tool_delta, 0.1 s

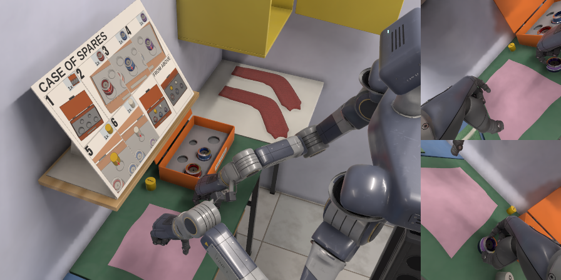R -1 1103 888, 0 100 0, -98 0 21, 20, tips 15 22 124, 15 71 125, 6 44 68, -10 40 60, -21 40 54. L -93 1016 695, 1 100 0, 80 0 -60, 49, tips 15 -3 125, 15 -90 125, 6 -43 74, -10 -40 66, -21 -39 60. Base. Camera 1132, 1 68 74, 100 -1 0

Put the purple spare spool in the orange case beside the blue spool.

R497499489500500500486t502521495i503479494m500500497r500500499l500500499 Lt500500500i500500500m500500500r500499499l500500500 B500500500
